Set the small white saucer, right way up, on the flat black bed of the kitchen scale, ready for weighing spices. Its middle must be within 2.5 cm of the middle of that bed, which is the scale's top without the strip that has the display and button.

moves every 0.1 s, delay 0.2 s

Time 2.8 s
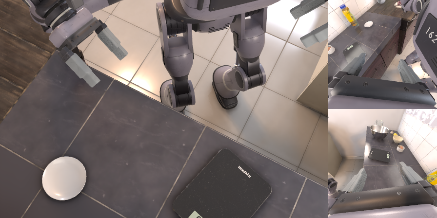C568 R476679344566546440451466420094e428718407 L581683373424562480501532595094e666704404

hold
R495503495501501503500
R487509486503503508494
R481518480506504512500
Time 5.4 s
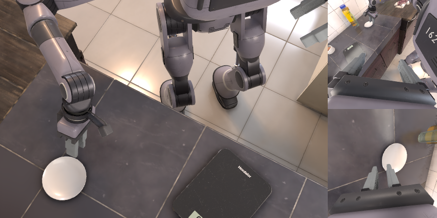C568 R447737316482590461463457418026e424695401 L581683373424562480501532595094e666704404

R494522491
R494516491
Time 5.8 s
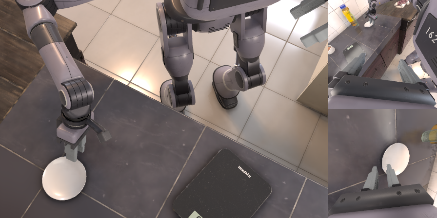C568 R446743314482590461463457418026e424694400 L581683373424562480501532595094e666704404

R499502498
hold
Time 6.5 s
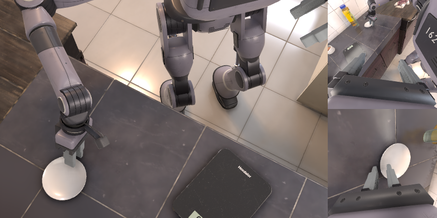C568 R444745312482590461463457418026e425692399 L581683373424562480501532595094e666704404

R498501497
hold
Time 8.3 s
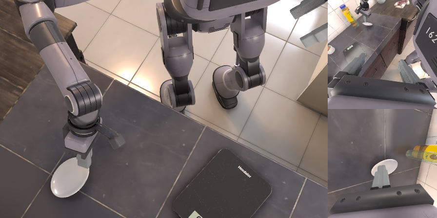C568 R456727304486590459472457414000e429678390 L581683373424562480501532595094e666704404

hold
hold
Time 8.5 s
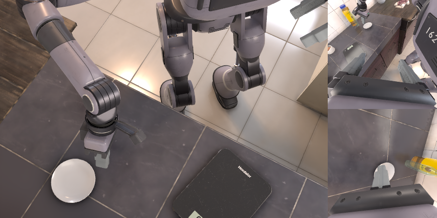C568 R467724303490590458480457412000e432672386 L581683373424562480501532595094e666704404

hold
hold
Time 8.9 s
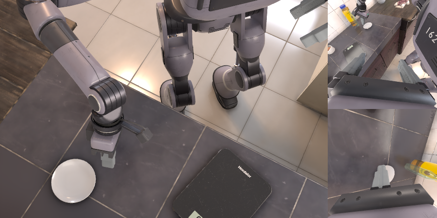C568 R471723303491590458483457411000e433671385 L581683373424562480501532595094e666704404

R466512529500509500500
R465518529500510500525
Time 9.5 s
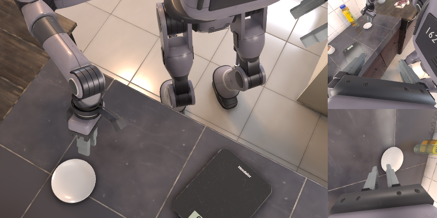C568 R455731316486590460469457415025e425690398 L581683373424562480501532595094e666704404

hold
R500501499500501500500
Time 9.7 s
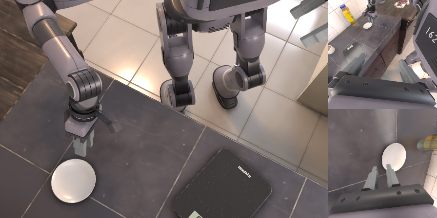C568 R453735316484590460467457416025e424693399 L581683373424562480501532595094e666704404

hold
R500500500
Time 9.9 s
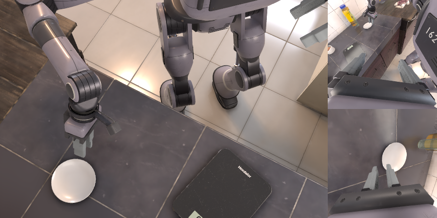C568 R452735316484590460466457416025e424693400 L581683373424562480501532595094e666704404

R500502499
R498512494
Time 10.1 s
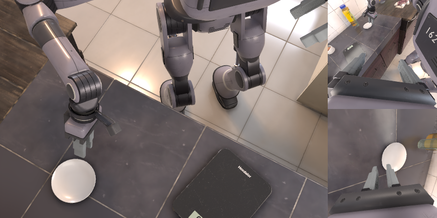C568 R452735316484590461466457416025e424692399 L581683373424562480501532595094e666704404

R495522489
R494523489
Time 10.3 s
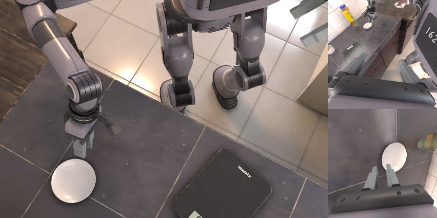C568 R452736315484590460466457416025e424692399 L581683373424562480501532595094e666704404

R496516491
R498509494
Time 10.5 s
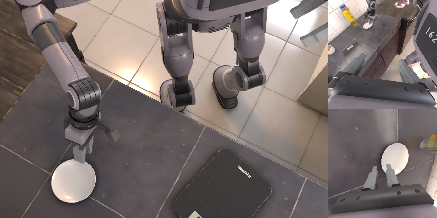C568 R451742313484591461466458416025e425690398 L581683373424562480501532595094e666704404

R499504496
hold
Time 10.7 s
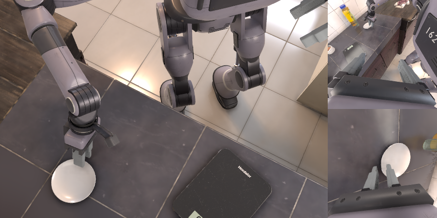C568 R450744311484591461466458416025e425688397 L581683373424562480501532595094e666704404

hold
hold
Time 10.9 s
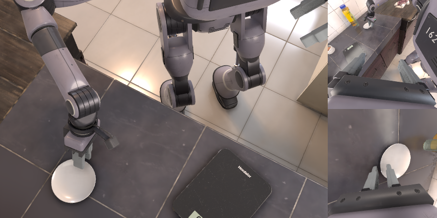C568 R450745310484591461466458416025e426687396 L581683373424562480501532595094e666704404

R497503493
R495506489500500500475
R496505491
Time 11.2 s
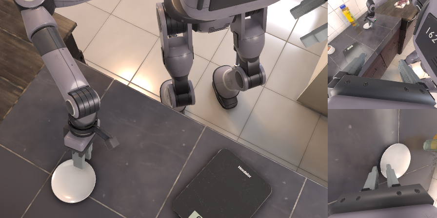C568 R450745310484591461466458416025e426687396 L581683373424562480501532595094e666704404

hold
hold
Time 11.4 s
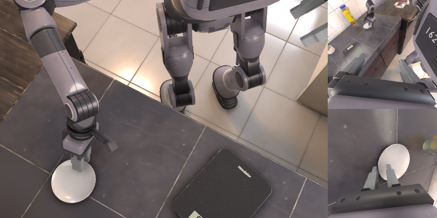C568 R449746308484591461466458416025e427684394 L581683373424562480501532595094e666704404

hold
hold
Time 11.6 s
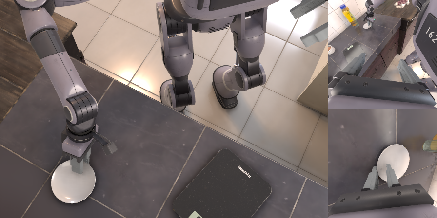C568 R449746308484591461466458416021e427683393 L581683373424562480501533595094e666704404

hold
hold
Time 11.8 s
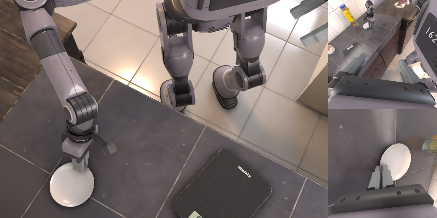C568 R449747307484590460466457416009e427684393 L581683373424562480501532595094e666704404

R500491499
R501480496
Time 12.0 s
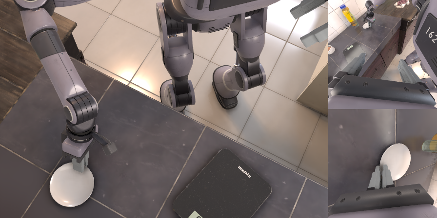C568 R449746307484590460466457416009e427684393 L581683373424562480501532595094e666704404

R508466492501498500500
R518458491501495500500e507482490
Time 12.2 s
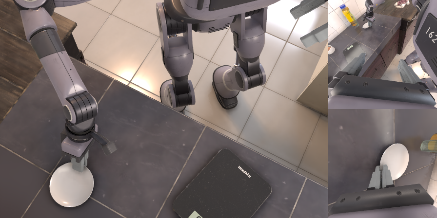C568 R449744307484590460466457416008e427684393 L581683373424562480501532595094e666704404

R533460492500492500500e510478487
R545470493500489500500e513474485
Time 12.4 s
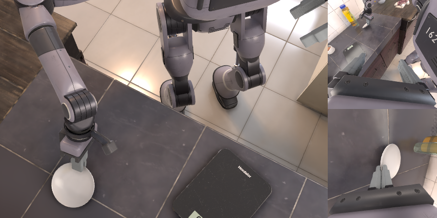C568 R451736305484590460468457416004e428681392 L581683373424562480501532595094e666704404

R553478495500487500500e517472482
R556485496500487500500e519476481
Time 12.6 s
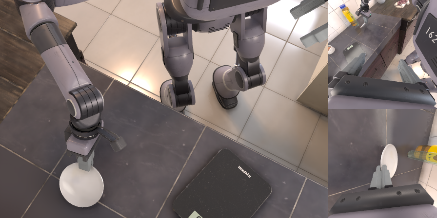C568 R458729303487590459473457414004e430677390 L581683373424562480501532595094e666704404

R557490497499487500500e520479481
R558494498498487500500e521481481
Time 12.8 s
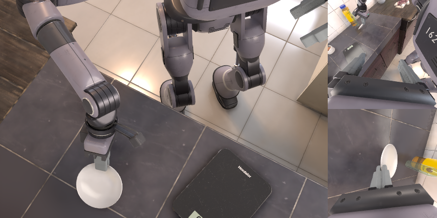C568 R470725302491591459482457411004e433671386 L581683373424562480501532595094e666704404

R557496499495487500500
R558499500492487500500
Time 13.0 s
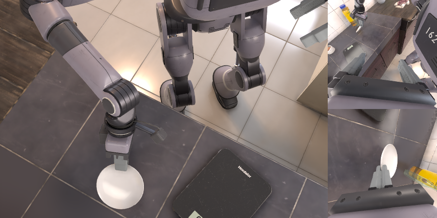C568 R482723302494590457490457410004e438666381 L581683373424562480501532595094e666704404

R558501499488487499500
R558502499486487499500e520493484
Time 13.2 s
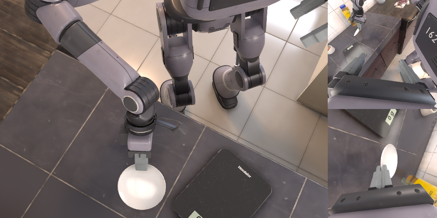C568 R494722302498588453499453412004e442662378 L581683373424562480501532595094e666704404

R557504500486487498500
R557506500487487497500
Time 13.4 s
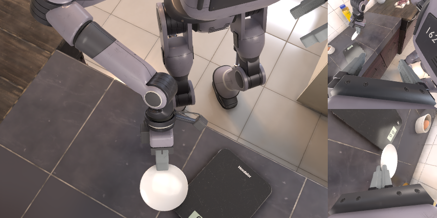C568 R503723302502585448504448415004e447659374 L581683373424562480501532595094e666704404

R556510500488486497500
R554514500490486498500
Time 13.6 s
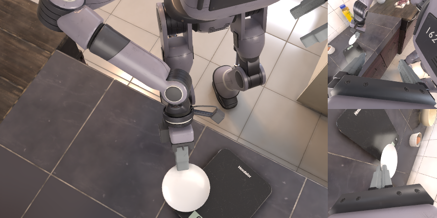C568 R518724302510578438513437423004e452658370 L581683373424562480501532595094e666704404

R543518500494489498500
R528520500497493499500
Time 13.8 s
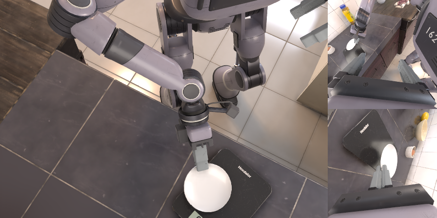C568 R530727302518573434519431430004e458658366 L581683373424562480501532595094e666704404

R514516499e508513490
R505511499499499500500e502509495
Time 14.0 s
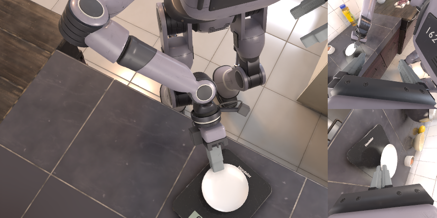C568 R537730302523571433523429433004e464659362 L581683373424562480501532595094e666704404

hold
R499501500
